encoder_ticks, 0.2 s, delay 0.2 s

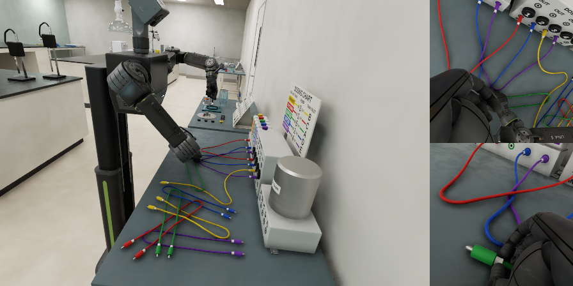R joints 45 7 -116 98 -8 -60 124, 274 157 -1, -12 44 -89, 97 26 0, 2, tips 15 30 90, 15 53 91, 5 36 62, -8 34 55, -18 33 50. L joints 41 101 -41 129 130 -65 83, 332 241 366, -27 -91 -32, -43 -18 88, 11, tips 15 -23 90, 14 -56 92, 5 -36 62, -8 -34 56, -18 -32 50. Torso joints 872. Base. Camera 405 -978 628, -1 91 -41, 99 6 9
2562,2123,728,3160,1956,1365,3457,2,15,30,90,15,53,91,5,36,62,-8,34,55,-18,33,50,2512,3193,1585,3517,3527,1311,2997,11,15,-23,90,14,-56,92,5,-36,62,-8,-34,56,-18,-32,50,872,0,0,2048

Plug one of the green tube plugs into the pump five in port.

2561,2123,728,3158,1959,1368,3457,1,15,35,91,14,53,91,5,36,61,-8,34,55,-18,33,50,2512,3192,1586,3516,3527,1310,2997,11,14,-23,91,14,-57,92,5,-37,62,-8,-34,56,-18,-32,50,872,0,0,2048
